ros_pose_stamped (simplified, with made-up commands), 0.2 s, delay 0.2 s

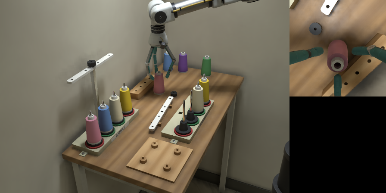R 656 -300 90, 0 0 -100, 96 26 0, 61, tips 0 -37 199, 32 18 199, -32 18 199. Base. Camera -1 799 714, 48 -72 -50, -84 -54 -4
pose: {position: {x: 0.6560, y: -0.3000, z: 0.0899}, orientation: {x: -0.606, y: -0.795, z: 0.002, w: 0.000}}
gripper: {position: 0.0607}
thumb: {thumb_x: 0.0000, thumb_y: -0.0371, thumb_z: 0.1995}
index: {index_x: 0.0317, index_y: 0.0183, index_z: 0.1990}
middle: {middle_x: -0.0317, middle_y: 0.0182, middle_z: 0.1992}
base: {forward: 0.0000, left: 0.0000, turn_left: 0.000}

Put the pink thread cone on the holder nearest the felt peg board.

pose: {position: {x: 0.6565, y: -0.3004, z: 0.0669}, orientation: {x: -0.606, y: -0.795, z: 0.001, w: -0.001}}
gripper: {position: 0.0333}
thumb: {thumb_x: 0.0000, thumb_y: -0.0215, thumb_z: 0.1995}
index: {index_x: 0.0193, index_y: 0.0110, index_z: 0.1991}
middle: {middle_x: -0.0193, middle_y: 0.0109, middle_z: 0.1992}
base: {forward: 0.0000, left: -0.0001, turn_left: 0.000}
